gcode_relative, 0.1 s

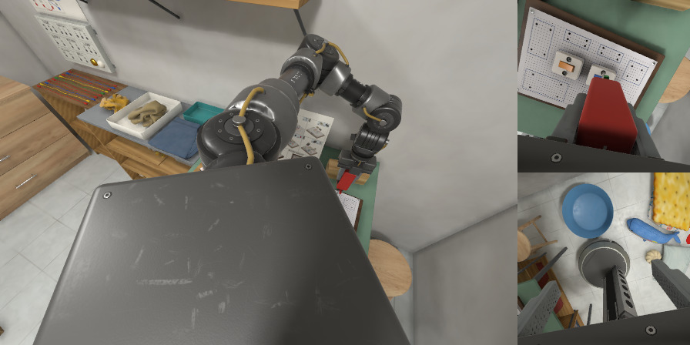R 307 -402 545, 0 0 -100, -64 -77 0, 110. L 466 449 220, 1 1 -100, 88 -47 0, 42. Base. Head 80 52. Camera 60 72 822, 11 61 -79, 98 -17 0

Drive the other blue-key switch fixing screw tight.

T2 G91 G1 X0.9 Y0.4 Z4.4 A0.2 B-0.1 C0.2 S31.9
